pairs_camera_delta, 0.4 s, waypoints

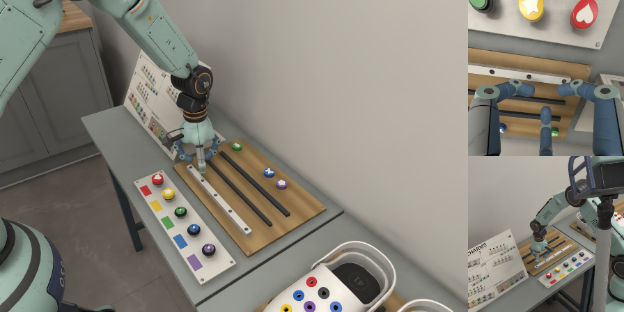R -94 20 926, 1 79 62, -22 -60 77, 40, tips 0 -28 133, 24 14 133, -24 14 133. Base. Camera 640, -2 -78 -63

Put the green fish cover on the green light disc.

position x=+104 y=-72 z=+104 rotation rx=+0.5 ry=+2.2 rz=+1.6 grip=-1 thumb thumb_x=+0 thumb_y=+0 thumb_z=+0 index index_x=+0 index_y=+0 index_z=+0 middle middle_x=+0 middle_y=+0 middle_z=+0
